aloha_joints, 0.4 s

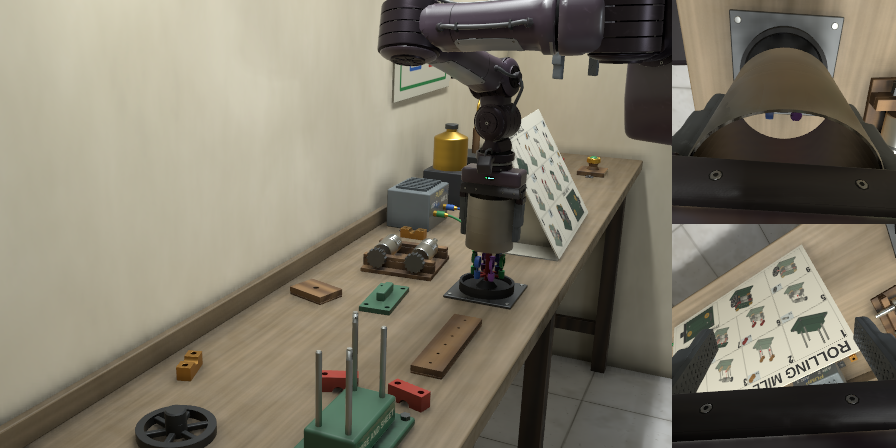R joints 144 40 -128 110 -78 36 150, 449 -213 398, 0 0 -100, 0 100 0, 110. L joints 87 31 -109 110 -71 -9 102, 389 94 124, 0 0 -100, 92 40 0, 89. Torso joints 819. Base. Camera -541 1198 554, 75 -59 -28, -62 -79 1
[1.525, 0.534, -1.903, 1.928, -1.247, -0.165, 1.784, 0.81, 2.506, 0.704, -2.229, 1.921, -1.365, 0.633, 2.621, 1.00, 0.819, 0.000, 0.000, 0.000]

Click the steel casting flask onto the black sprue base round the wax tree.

[1.509, 0.531, -1.912, 1.913, -1.234, -0.178, 1.773, 0.71, 2.506, 0.704, -2.229, 1.921, -1.365, 0.633, 2.621, 1.00, 0.819, 0.000, 0.000, 0.000]
